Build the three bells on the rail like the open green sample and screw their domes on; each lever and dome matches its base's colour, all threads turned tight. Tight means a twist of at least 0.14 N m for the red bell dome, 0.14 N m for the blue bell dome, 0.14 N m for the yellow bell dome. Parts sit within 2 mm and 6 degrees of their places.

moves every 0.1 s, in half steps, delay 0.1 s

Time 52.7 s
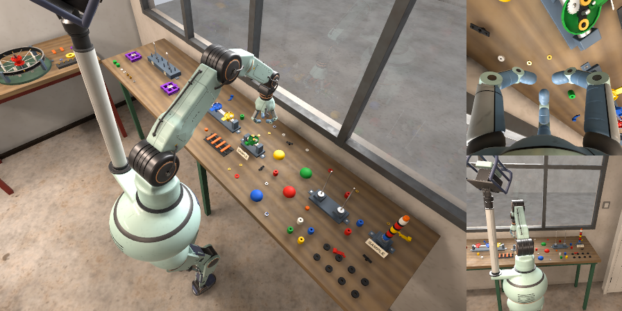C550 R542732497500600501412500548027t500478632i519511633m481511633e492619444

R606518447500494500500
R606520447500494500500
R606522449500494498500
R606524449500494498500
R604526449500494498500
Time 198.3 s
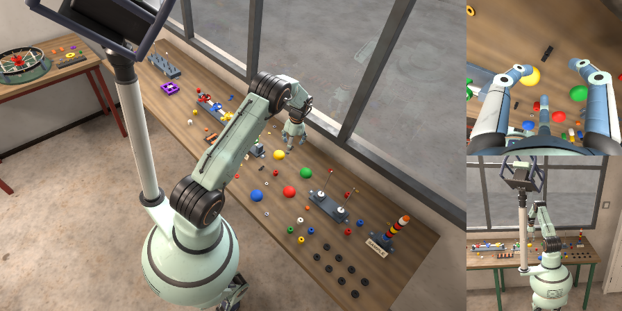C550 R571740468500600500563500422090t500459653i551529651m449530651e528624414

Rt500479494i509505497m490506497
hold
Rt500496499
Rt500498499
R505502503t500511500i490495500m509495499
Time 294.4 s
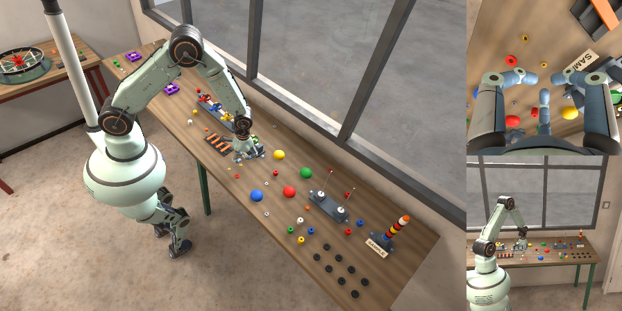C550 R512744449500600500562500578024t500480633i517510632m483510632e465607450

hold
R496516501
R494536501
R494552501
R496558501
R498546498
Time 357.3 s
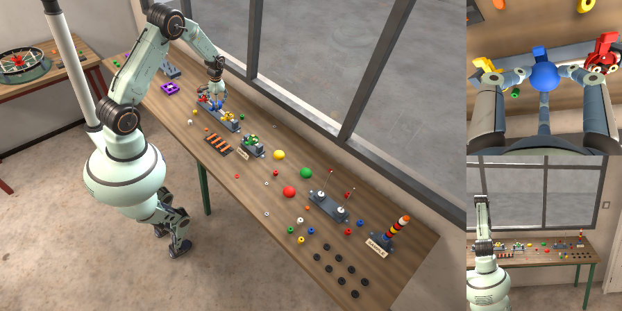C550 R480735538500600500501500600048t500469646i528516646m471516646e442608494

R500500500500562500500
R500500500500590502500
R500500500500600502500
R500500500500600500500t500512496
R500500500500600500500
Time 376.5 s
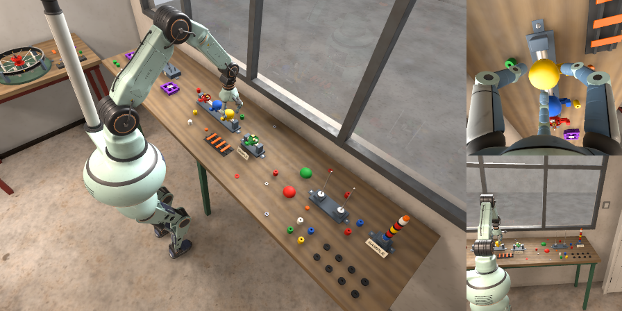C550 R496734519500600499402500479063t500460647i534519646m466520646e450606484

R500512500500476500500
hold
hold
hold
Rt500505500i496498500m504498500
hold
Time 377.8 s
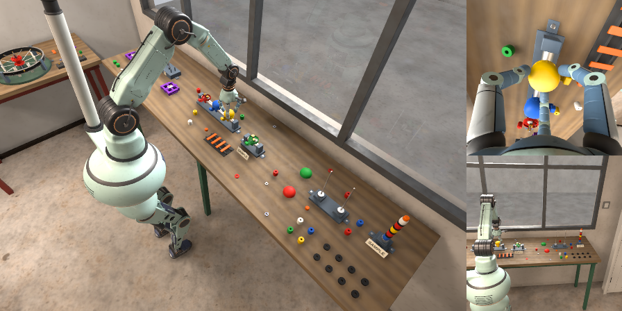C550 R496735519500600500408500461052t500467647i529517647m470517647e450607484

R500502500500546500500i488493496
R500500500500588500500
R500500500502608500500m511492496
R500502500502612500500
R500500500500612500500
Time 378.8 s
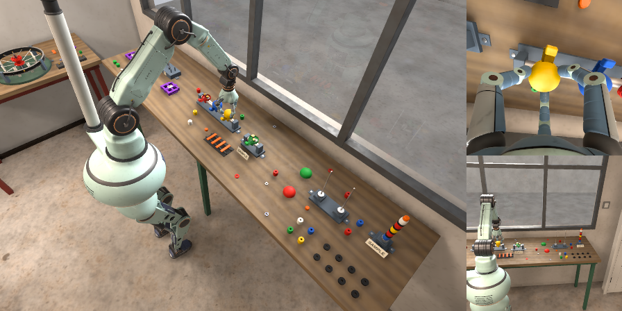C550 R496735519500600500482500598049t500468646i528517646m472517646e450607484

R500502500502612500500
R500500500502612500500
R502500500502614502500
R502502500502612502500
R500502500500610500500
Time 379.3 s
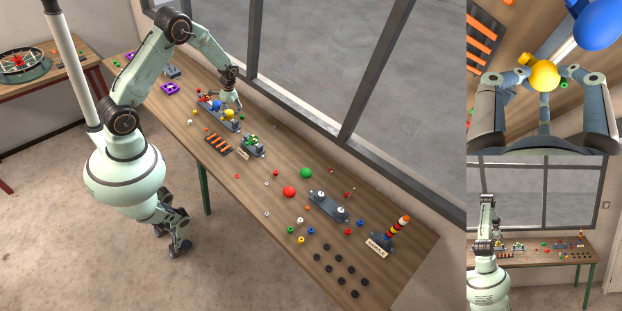C550 R496735519500600500576500565049t500468646i529516646m472517646e450607484

R500500500500612500500i488494496m510491496
R500500500502614500500
R500502500502614500500
R500500500502610502500
R502500500502610502500
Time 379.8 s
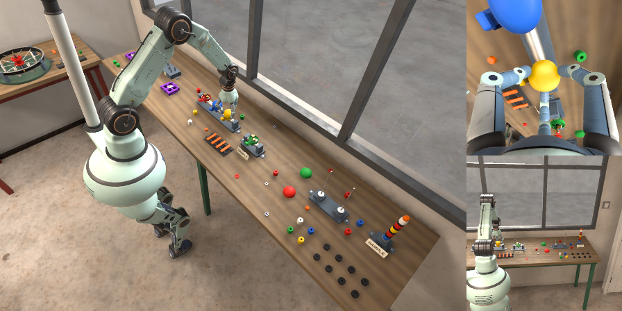C550 R496735519500600500597499477049t500468646i528517646m472517646e450607484

R502502498500612500500
R500502498500612500500
R500500500500612500500
R500500500502612500500
R500502500502612500500
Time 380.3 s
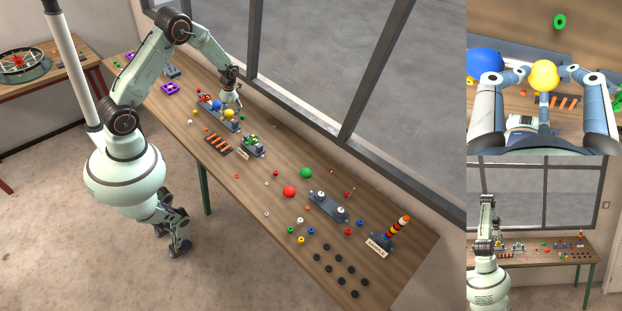C550 R496735519500600499529499404049t500467646i527516646m472516646e450607484

R500500500502612502500
R500500500500612502500i490494497
R500500500500604500500
R500500500500564500500
R500502500500524500500
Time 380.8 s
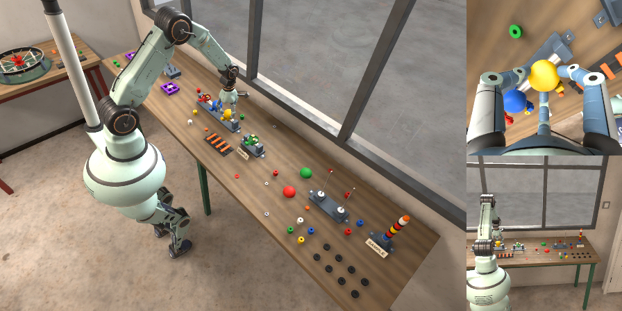C550 R496735519500600500437500423048t500467646i527516646m472516646e450607484

hold
hold
R500494500t500507498i493495497m508494497
R500488500500492500500t500502499i497498499m503498499
R500490500500454500500t500499500i501501500m499501500
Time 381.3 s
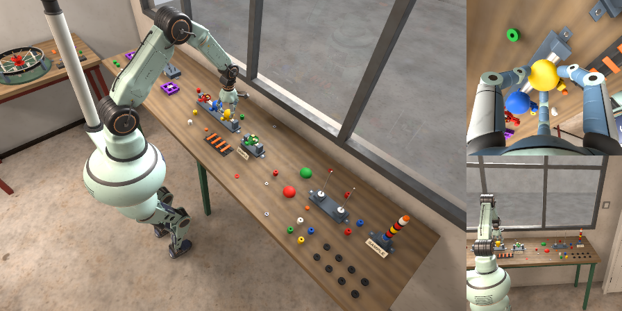C550 R496734519500600500435500424046t500469646i526516645m473515646e450606484

R500496500500412500500t500495501i504502501m496503501
R500500500500390500500t500494501i506503501m494504501
R500500500500390498500t500495500
R500500500500390498500t500497500i504502500m496502500
R500500500498388500500t500498500i503502500m498502500
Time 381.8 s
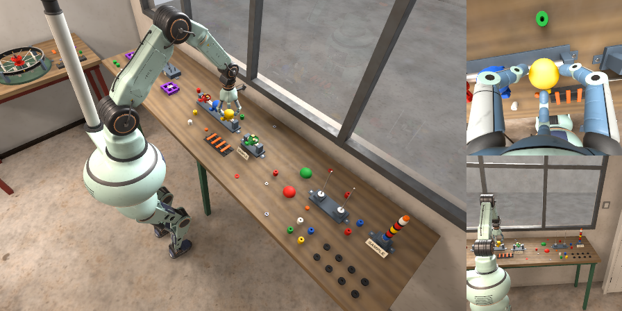C550 R496734519501600500512500401058t500463646i531518646m468518646e449606484

R500500500498388500500
R500500500500388500500
R500500500500388500500t500499500
R500500500498388498500
R500500500498388498500
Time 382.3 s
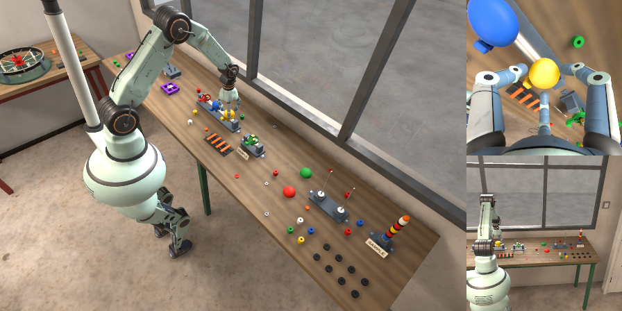C550 R496734519500600499596499471062t500461646i534520646m466520646e449606484

R500500500500388500500
R500500500500390500500
R500500500498388500500
R500500500498388500500
R500500500500388500500
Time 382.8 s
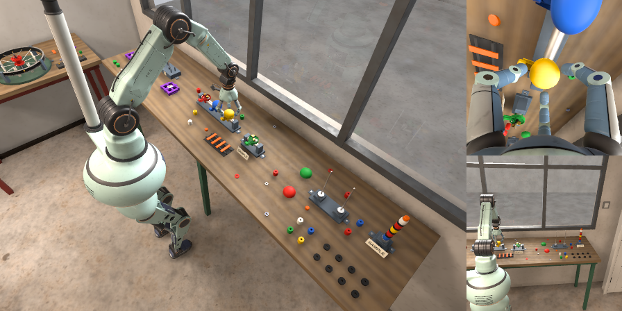C550 R496734519500600500573500568062t500461646i534520646m466520646e449606484

R500500500500388500500
R500500500498390498500
R500500500498388498500
R500500500500388500500
R500500500500386500500
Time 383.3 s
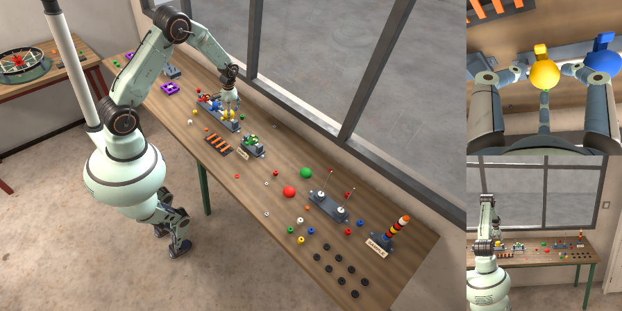C550 R496734519500600500489500599062t500461646i534520646m466520646e449606484

R500500500498386498500
R500500500498388498500
R500500502498388500500
R500500500500390500500
R500500500500390500500
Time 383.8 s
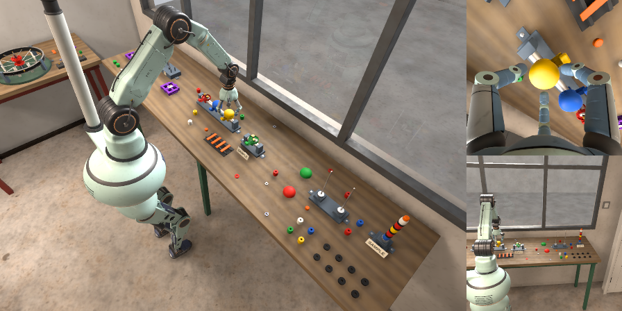C550 R496734519500600500405500530062t500461646i534520646m466520646e449606484

R500500500500390498500
R500502500500396498500
R500506500498436500500
R500512500498476500500
R500510500500496500500
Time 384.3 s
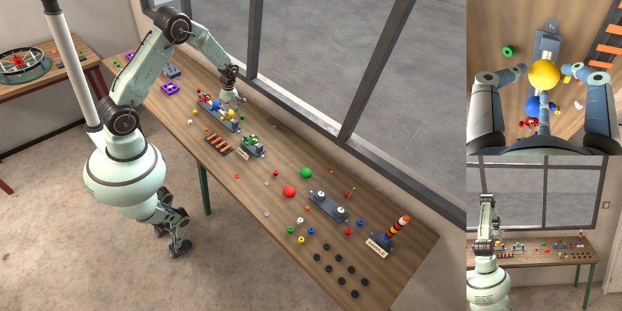C550 R496735519500600499408500460062t500461646i534520646m466520646e450607484

hold
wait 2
Rt500504500i497498500m504498500
hold
Rt500504500m504498500
Rt500504500i497498500m504498500
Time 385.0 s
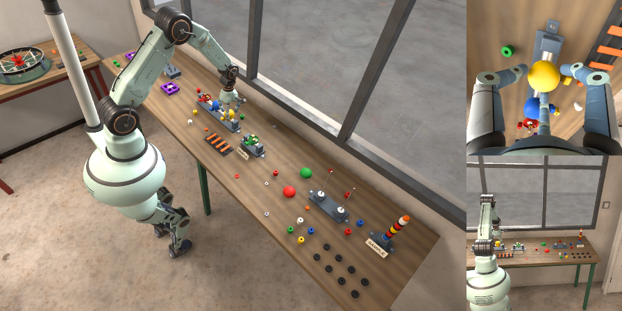C550 R496735519500600500408500461056t500464646i531518646m469518646e450607484

Rt500504500i497498500m504498500
Rt500504500i497498500m499500500
Rt500499500i497498500m499500500
Rt500503499i497498499m505497499
Rt500507498i492495498m511493497
Rt500511497i489493496m514492496
R500500500500524500500i489493496
R500500500500570500500
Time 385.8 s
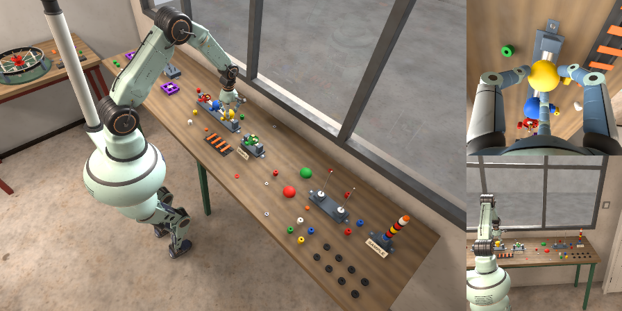C550 R496735519500600500407500463049t500467646i528516646m472517646e450607484

R500500500502600500500m511492496
R502500500502610500500
R502500500500612502500
R502500500500614502500
R500500500500612500500
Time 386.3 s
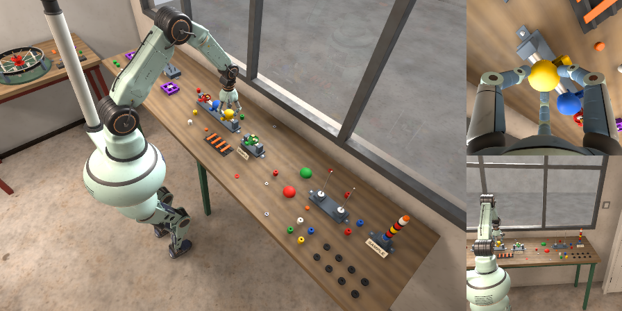C550 R496735519500600500415500553049t500468646i528516646m472517646e450607484

R500500500502612500500
R500500500502612500500
R502500498500612500500
R502500500500612502500
R500500500502612502500m510490496
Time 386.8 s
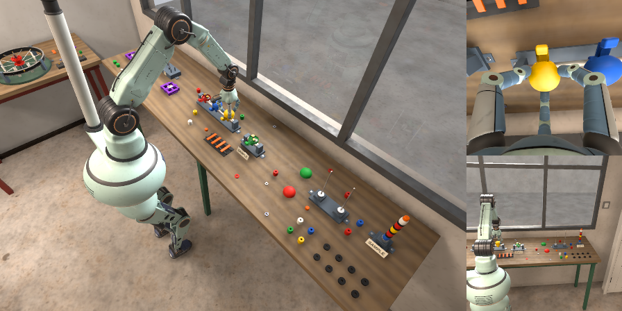C550 R496735519500600499503501600049t500468646i528516646m473517646e450607484

R500500498502610500500
R500502498500614500500
R500502500500614500500
R500500500502612500500
R500500498502612502500
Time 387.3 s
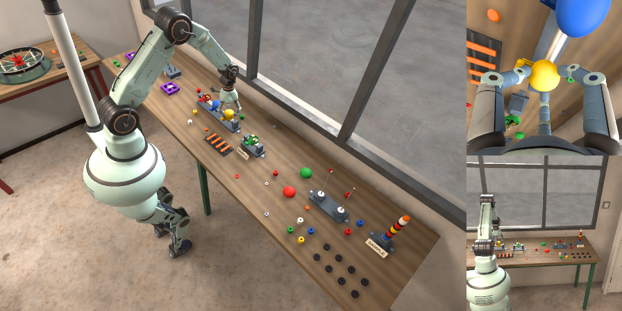C550 R496735519501600499588500548048t500468646i528516646m472516646e450607484

R500500498502612502500
R500502500500612500500
R500500500500610500500
R500500500502610500500
R500502500502612500500
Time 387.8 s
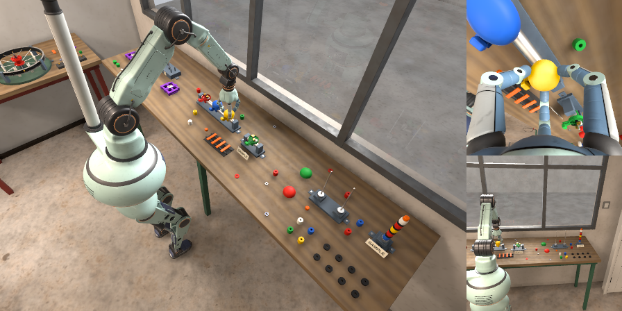C550 R496735519500600499586500448048t500468646i528516646m473516646e450607484

R500500500502612500500
R500500500500612502500
R500500500500612502500
R500502500502612500500
R500500500502612500500
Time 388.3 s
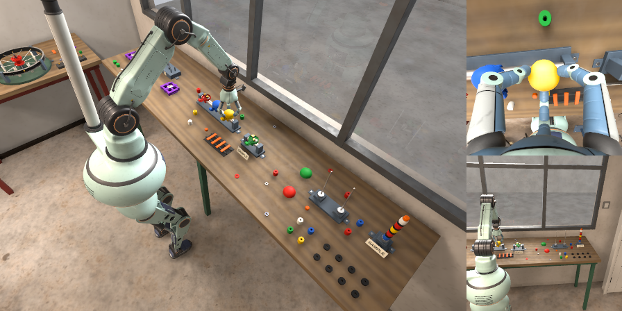C550 R496735519500600500498500400048t500467646i527516646m472516646e450607484

R500500500500612500500
R500502500500586500500
R500500500500544500500
hold
hold
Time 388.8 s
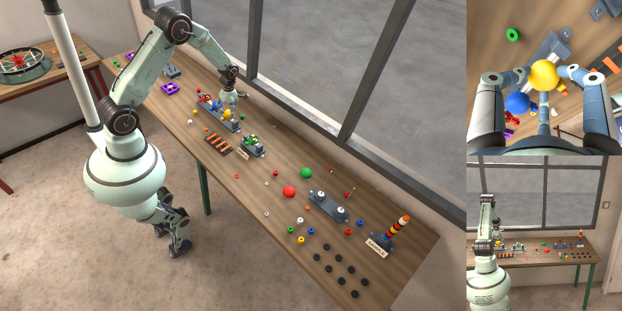C550 R496735519500600500433500426048t500467646i527516645m472516646e450607484

R500494500t500507498i493495498m507494497
R500488500500492500500t500503499i498498499m503498499
R500490500500454500500t500499500i501501500m499501500
R500496500500412500500t500495500i504502500m496503500
R500500500500392498500t500493501i506504501m494504501
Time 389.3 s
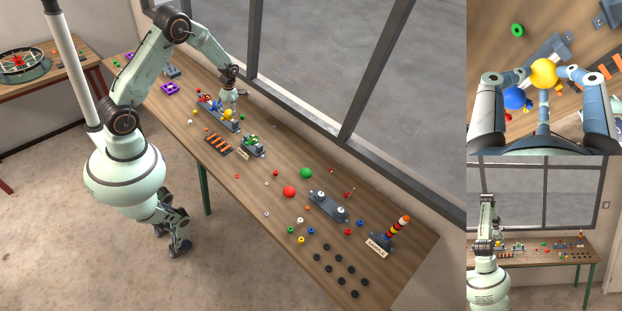C550 R496734519500600500461500408048t500467646i527516645m472515646e449606484

R500500500500388498500t500494501i506503501m494504501
R500500500498388500500i505503501
R500500500498388500500t500498500
R500502502500388500500m499501500
R500500500500388500500
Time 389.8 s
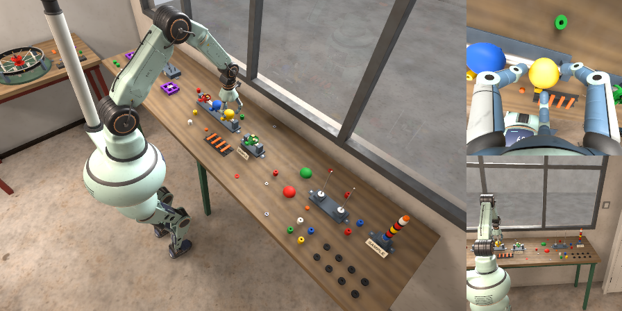C550 R496734519500600500552500414061t500461647i533519646m466519647e449606484

R500500500498388498500
R500500500498390498500
R500500500500390500500
R502500500500388500500
R500500500498388500500
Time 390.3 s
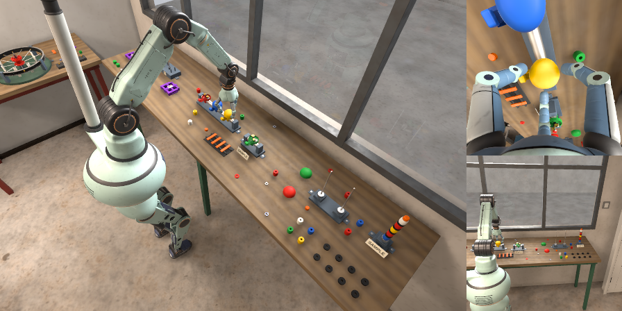C550 R496734519500600500600500501062t500461647i534519646m466519647e449606484

R500500500498388500500
R500500500500388500500
R500500500500388500500
R500500500498388498500
R500500500498386498500
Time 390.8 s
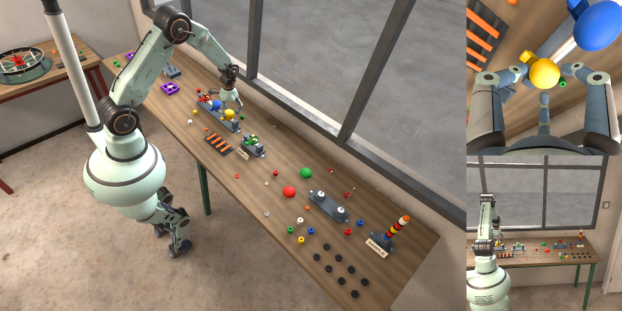C550 R496734519500600500549500587062t500461647i534519646m466519647e449606484

R500500500500388500500
R500500500500388500500
R500500500498388500500
R500500500498388498500
R500500500500390498500
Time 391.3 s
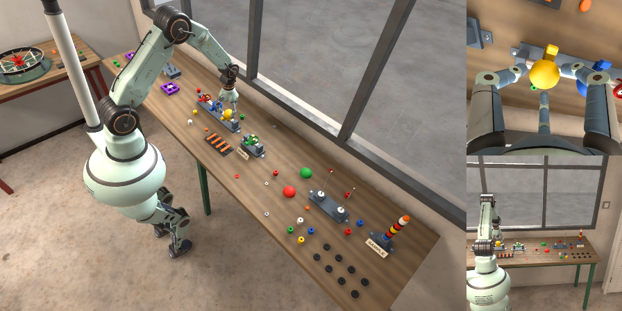C550 R496734519500600500449500586062t500461647i534519646m466519647e449606484

R500500500500388500500
R500500500498388500500
R500500500498388498500
R500500500500388498500
R500500500500396500500
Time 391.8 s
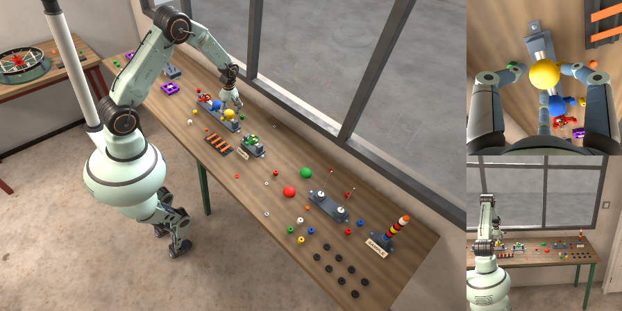C550 R496734519501600499400500499062t500461647i534519646m466519647e449606484

R500506500500436500500
R500512500500476500500
R500510500
hold
hold
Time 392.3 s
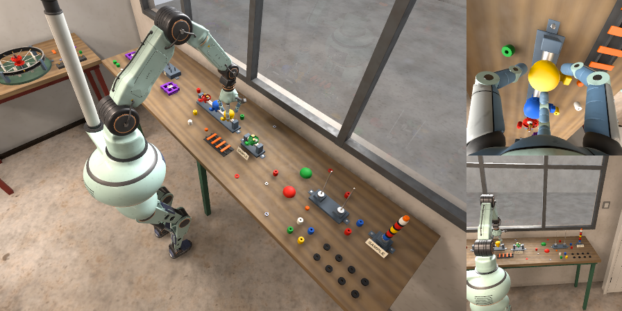C550 R496735519500600500408500460062t500461647i534519646m466519647e450607484

Rt500505500i496498500m505497500
hold
Rt500505500i496498500
Rt500505500i496498500m505497500
Rt500505500i496498500m501500500
Rt500501500i496498500
Rt500503499i497498499m505497498
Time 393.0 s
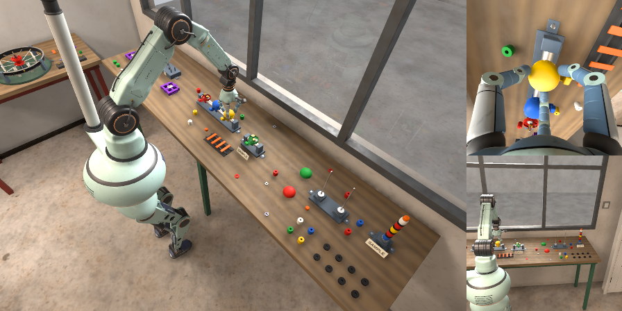C550 R496735519500600500408500461050t500467647i528517646m471517647e450607484

Rt500507497i492495497m511494496
Rt500511497i488493496m515491495
Rt500510497i488493496
R500500500500508500500
R500502500500546500500
R500502500500588500500m512492496
R500500500500608500500
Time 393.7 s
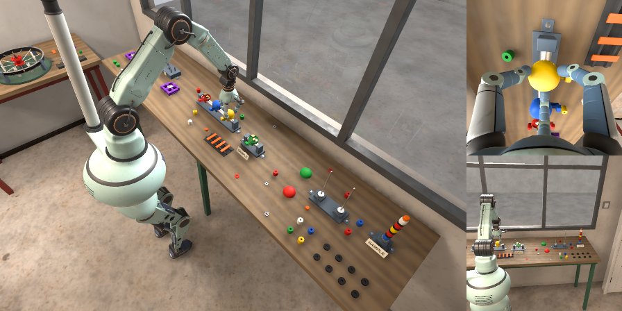C550 R496735519500600500401500483048t500468646i528516646m472517646e450607484

R500500500502612502500
R500502500502612502500
R500500500500610500500
R500500500500612500500
R500502500502612500500
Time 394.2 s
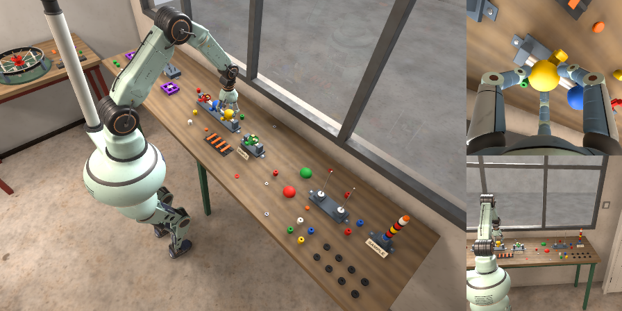C550 R496735519501600499435501576048t500468646i528516646m472517646e450607484

R502500500502612502500
R502500500500612502500
R500502500500612502500
R500502500502612500500i488494496m511491496
R500500498502612500500
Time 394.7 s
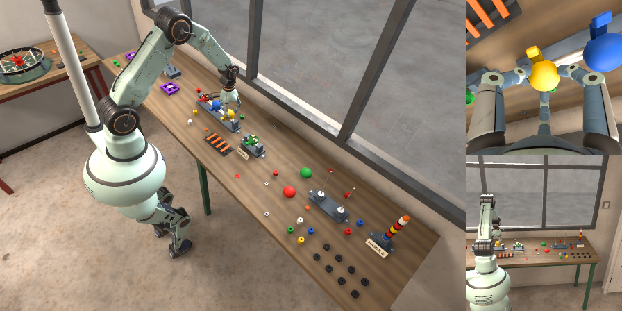C550 R496735519500600500533500594048t500468646i528516646m473517646e450607484

R500500500500612500500
R500502500500612502500
R500502500502612500500
R500500498502612500500
R500500500502612500500
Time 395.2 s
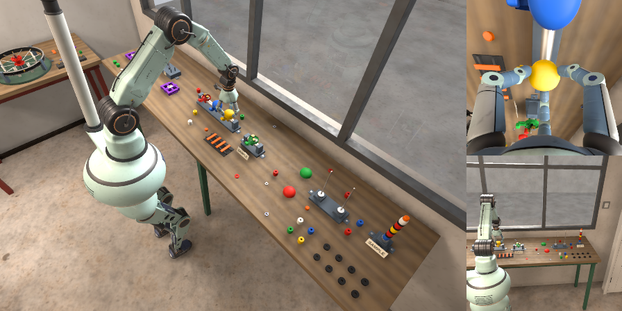C550 R496735519501600500598500519048t500468646i528516646m473516646e450607484

R500502500500612502500
R500502500500612502500
R500500500502612500500
R500500500502612500500
R500502500500612500500m510490496
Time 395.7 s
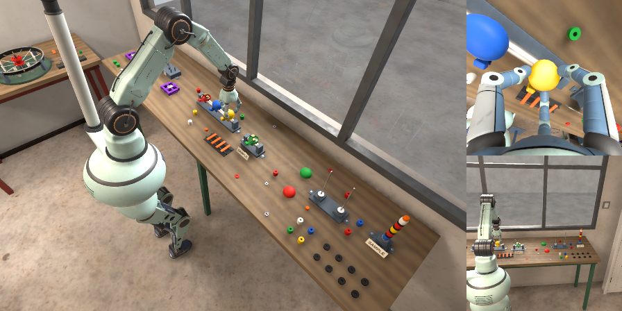C550 R496735519500600500557500418048t500468646i528516646m473516646e450607484

R500502500500610500500
R500500500502612500500
R500500500502612500500
R500502500500612500500
R500502500500606500500
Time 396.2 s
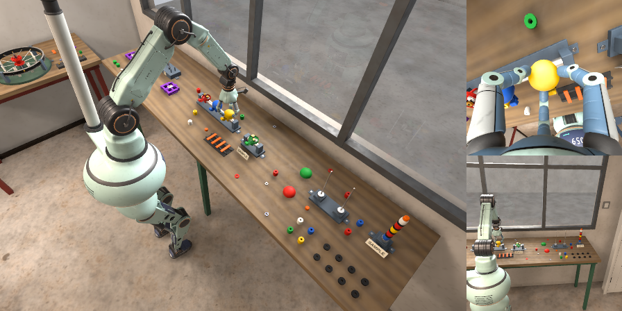C550 R496735519500600499457500410048t500468646i527516646m472515646e450607484

R500500500500566500500
hold
hold
Rt500510497i490493496m511492496
Rt500508498i493495497m509494497
R500494500t500503499i497498499m503498499
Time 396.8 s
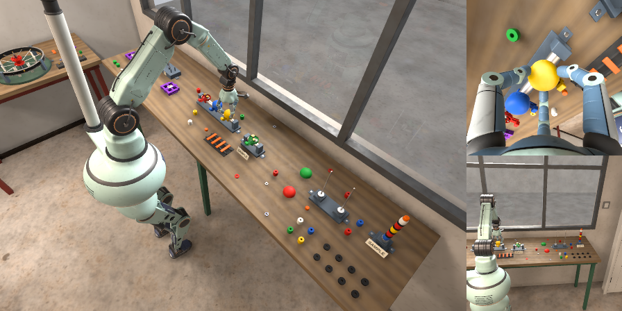C550 R496735519500600499433500425047t500468646i527516646m472515646e450607484

R500488500502492500500t500499500i501501500m499500500
R500490500500454500500t500496500i503502500m497502500
R500496500500412500500t500494500i505503500m495503500
R500500502500394500500t500494500i506503500m494504500
R500500500498390500500t500496500i505502501
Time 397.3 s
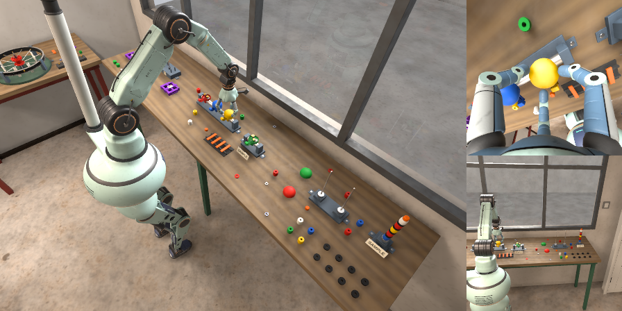C550 R496734519500600500471500404055t500464646i530518646m469517646e449606484

R500500500498388498500m498502500
R500500500500388498500
R500500500500388500500m500501500
R500500500498388500500
R500500500498388500500
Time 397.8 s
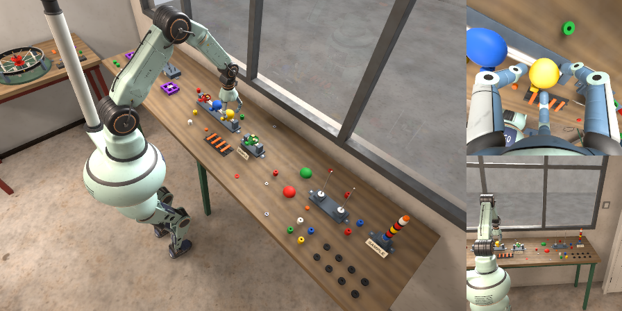C550 R496734519500600500568500427062t500461646i534519647m466519646e449606484

R500500500500388500500
R500500500500388500500
R500502500500396500500
R500508500500434500500
R502512500500476500500
